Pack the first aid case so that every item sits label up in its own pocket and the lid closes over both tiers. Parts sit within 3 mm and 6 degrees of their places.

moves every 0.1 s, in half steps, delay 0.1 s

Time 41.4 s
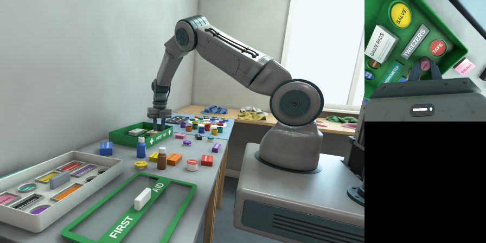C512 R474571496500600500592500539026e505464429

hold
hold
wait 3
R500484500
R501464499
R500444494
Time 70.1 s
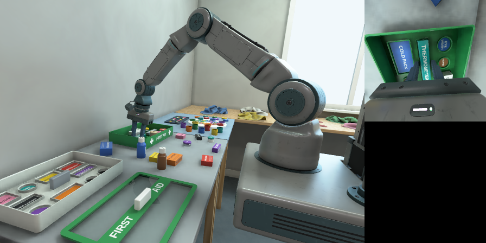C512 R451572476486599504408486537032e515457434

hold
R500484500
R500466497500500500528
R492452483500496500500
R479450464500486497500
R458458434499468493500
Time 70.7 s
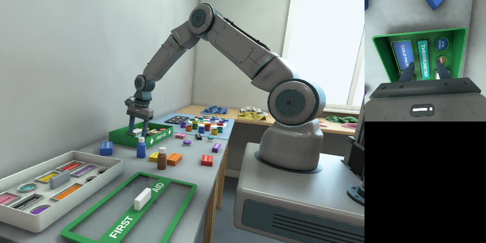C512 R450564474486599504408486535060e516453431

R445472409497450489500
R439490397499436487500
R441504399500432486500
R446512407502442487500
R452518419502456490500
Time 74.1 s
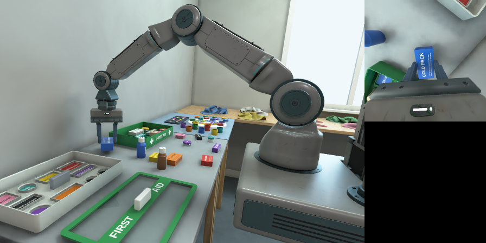C512 R432563441500600499404500472043e505457421

R580448565500550500500
R591474573500562500500
R589492575500566500500
R583508568499558499500
R571516559500544500500
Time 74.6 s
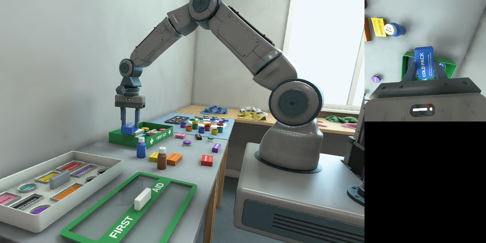C512 R452554459500600500402500521043e518446424

R550520540501526499500
R528516523501512499500
R510510510
hold
hold
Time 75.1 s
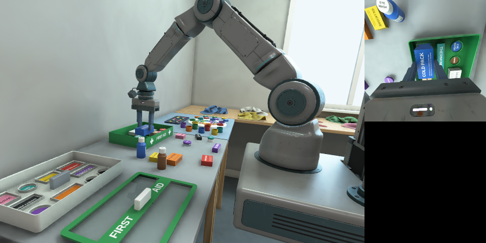C512 R462558467500600500407500538043e520446426

hold
hold
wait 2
R500518500
R500536500499500501500
R501546499
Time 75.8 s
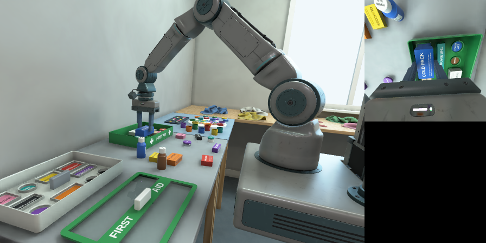C512 R462562466500600500407500538043e519448428

R500542500
R500534500
R500524500
R501512499
R501506499
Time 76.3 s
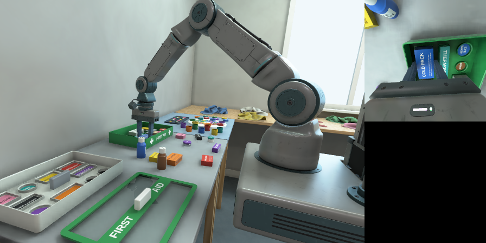C512 R462569466500600499407500538043e516452430

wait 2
R500500500
hold
R500500500500498500506
hold
R500500500500500500500
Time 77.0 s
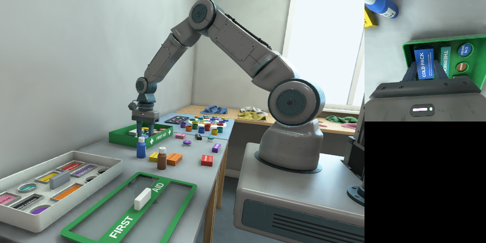C512 R462570466500600499407500537049e516452430

hold
hold
R500484500
R500466500
R501450499
R502444493
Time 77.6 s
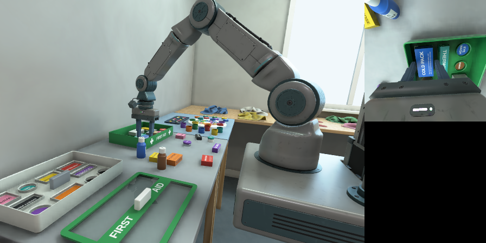C512 R462565466500600499407500537049e518449428

R503448466500498500500
R505458434500496500500
R506468400500494500500
R506476383500492500500
R509484386500492500500
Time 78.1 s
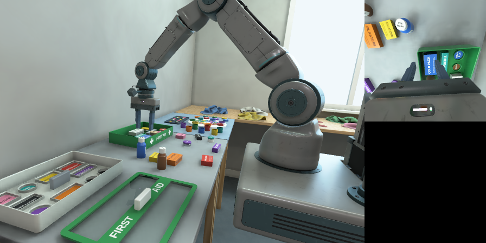C512 R463554451499600499406500534049e523438417

R508492400499494499500e508472445
R505500428499496499500
R502504456
R502504482
hold
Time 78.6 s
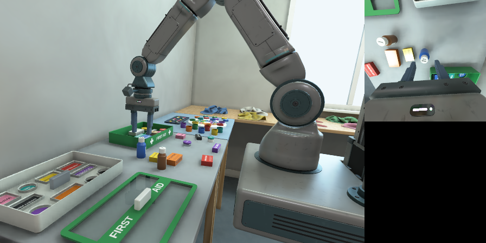C512 R465553431500600499405500530049e524434408

hold
hold
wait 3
R501510501
R501522501
R500534500
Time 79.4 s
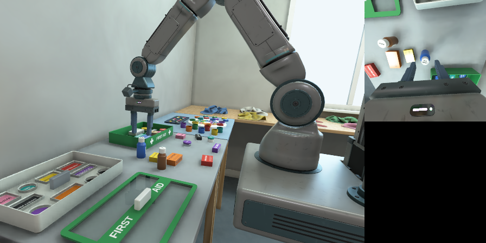C512 R465555431500600499405500530049e523435409

R500538500
R500540500
R500538500
R500534500
R500528500
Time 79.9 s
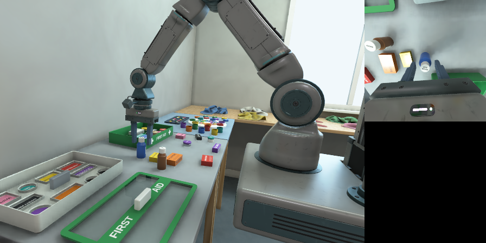C512 R465564431500600499405500530049e518439411

R500516500
hold
hold
R500500500501500499482
hold
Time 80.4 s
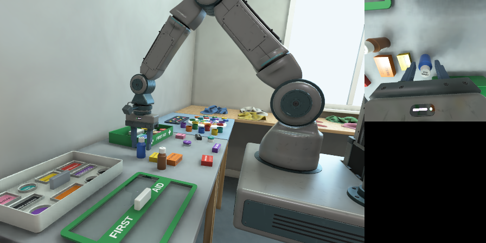C512 R465567431500600500405500530047e517440412

hold
hold
R500500500500500500497
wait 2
R499484504
R493464510
R477444534
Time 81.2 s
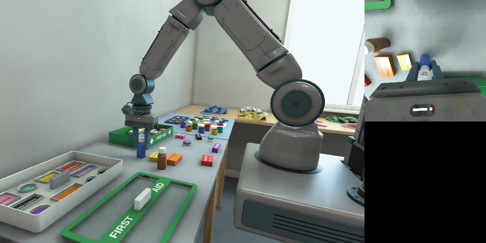C512 R464565431501600500405501530033e518439411

R457436559500502500500
R438442583499504501500
R429456597499506501500
R425472604500508500500
R424486605500508500500
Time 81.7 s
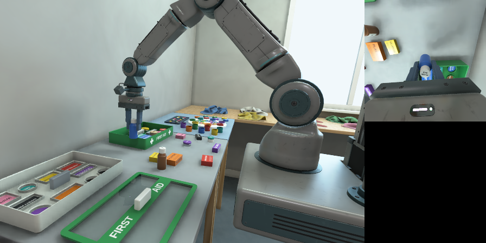C512 R450551450500600499406500533033e515446419

R429502594500506500500
R441514580
R458518555501502501500
R474516534
R488508514
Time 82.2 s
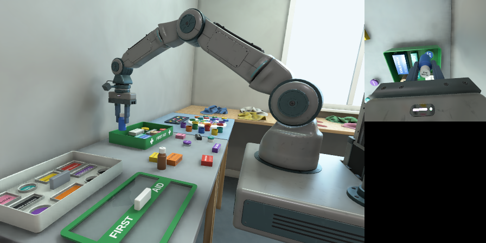C512 R435553470501600499407501537033e505464429

hold
R500500500
hold
hold
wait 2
R500518500
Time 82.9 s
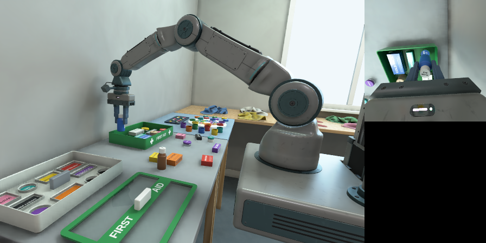C512 R434554471500600499407500537033e505465429

R500536500
R500546500
R500542500
R500534500
R500522500
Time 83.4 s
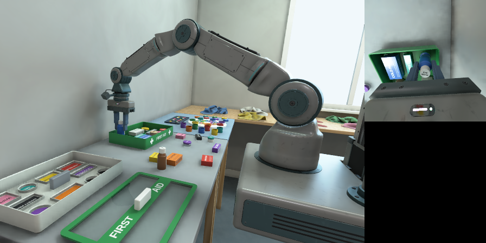C512 R434564471500600499407501537033e503469431

R500512500
R500506500
hold
R500502500
hold
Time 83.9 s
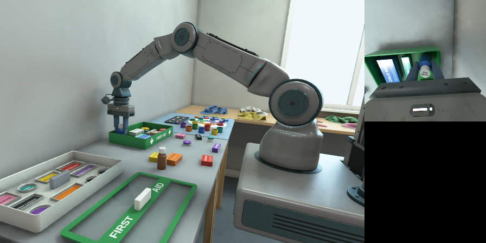C512 R434566471500600499407500537033e503470431

hold
R500502500500500500509
hold
hold
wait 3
R501480501
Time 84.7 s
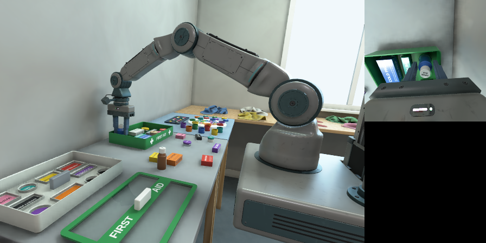C512 R434566471500600499407500537042e503470431

R501460501
R501440499
R503434494500500500504
R519444476
R539460454
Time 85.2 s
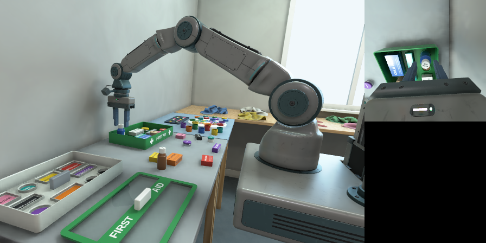C512 R435554471500600500407500537046e507462428

R560476424
R578484402500498500500e550406440
R588494392500496500500
R589498391501494499500
R589504391500494497500
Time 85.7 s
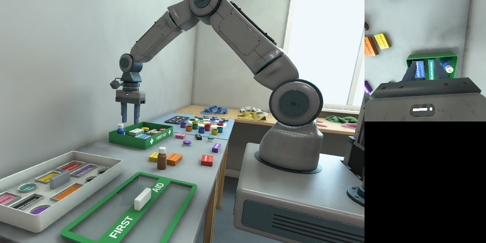C512 R453549448499600500407499535046e520439414

R588508389499494499500
R589510391499496499500
R588512392499496499500
R579514401499496499500
R569516413
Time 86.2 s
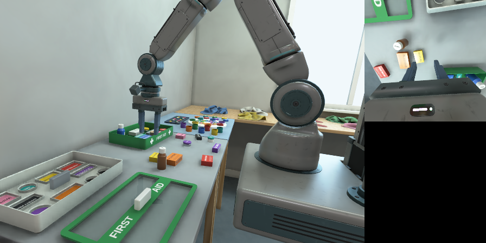C512 R476552420500600500405500531046e533427400

R550514440
R530510462
R512506483
hold
R501500501
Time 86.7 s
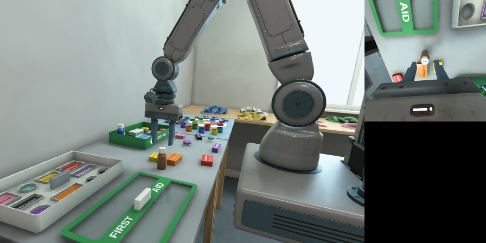C512 R486554408500600500405500530046e536424396

R501500501
hold
hold
hold
R500510500
R500522500
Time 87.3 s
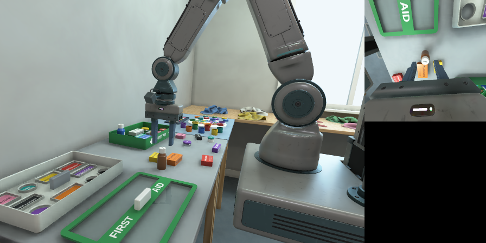C512 R486555409500600500405500531046e536425397

R501532499
R500536500
R500538500500498500500
R500536500
R500532500
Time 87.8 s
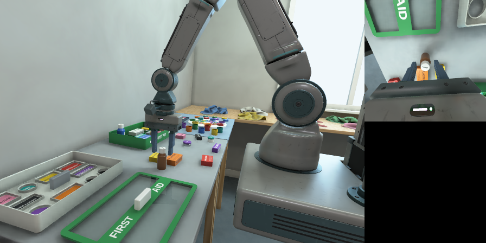C512 R486564408501600500405501530046e529429400

R500526500
R500516500
hold
hold
R500498500501500501481
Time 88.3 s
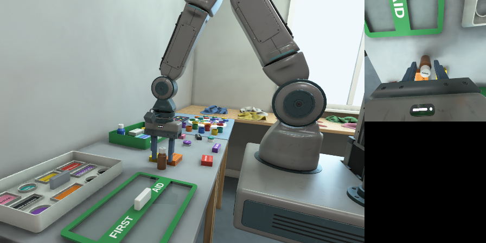C512 R486568408501600500405501530046e525431400

hold
R500500500500500500500
hold
hold
hold
R499486501
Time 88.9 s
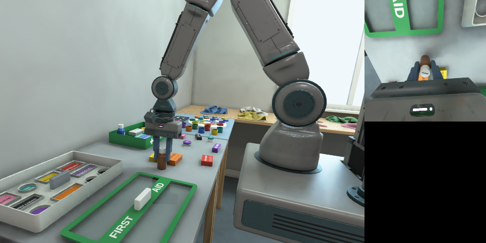C512 R486568408500600500405500530029e525431400

R494468508
R481454532
R465448559500502500500
R448454584
R439462598500502500500
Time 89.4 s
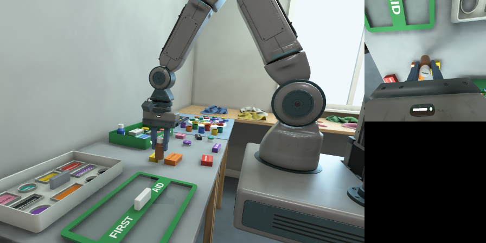C512 R481558417500600500405500531029e531429403

R435474605500504500500
R435480608500504500500e467534543
R435488608500504500500
R434492607501504501500
R433496609501504501500
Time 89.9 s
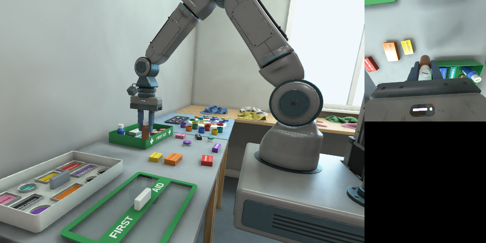C512 R463552444501600499406501534029e522438416

R433498609500504500500
R432502608500504500500
R434506604501504501500
R441508594
R449510580501502501500
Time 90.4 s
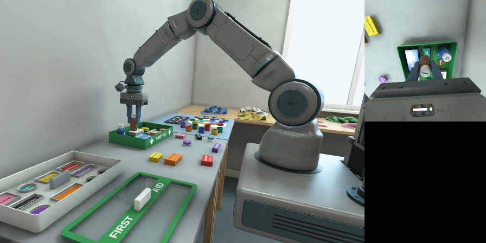C512 R446553472501600499407501537029e511458430

R464508558
R478506535
R490502515
hold
hold
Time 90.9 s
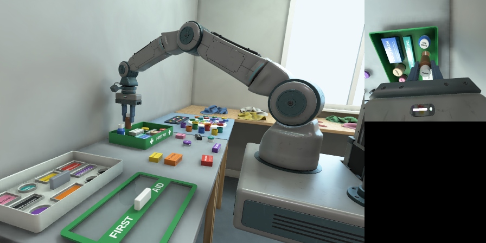C512 R439555483500600499407501537029e507468435

hold
hold
hold
hold
R500516500
R500534500
